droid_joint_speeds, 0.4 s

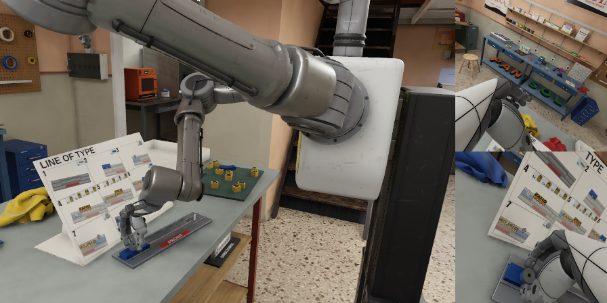R joints 88 7 -112 99 53 -82 148, 542 114 42, 0 0 -100, 91 -40 0, 29, tips 15 28 134, 26 73 135, 7 73 135, -11 45 64. L joints 97 72 -51 117 -107 78 -49, 583 102 587, 43 -70 -57, -80 -59 11, 104, tips 9 10 133, 25 -112 135, 6 -113 135, -11 -113 131. Torso joints 837. Base. Camera 59 791 542, 30 -91 -27, -94 -33 4

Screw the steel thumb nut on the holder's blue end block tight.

[0.10, 0.26, -0.29, 0.25, -0.74, 0.71, -0.63, 0.71, 0.000, 0.000, 0.000, 0.000, 0.000, 0.000, 0.000, 0.000, 0.000, 0.000, -0.004, 0.010, 0.00, 0.00, 0.00, 0.00, 0.00, 0.00, 0.00, 0.00, 0.000, 0.000, 0.000, 0.000, 0.000, 0.000, 0.000, 0.000, 0.000, 0.000, 0.000, 0.000, -0.001, 0.000, 0.000, 0.000]
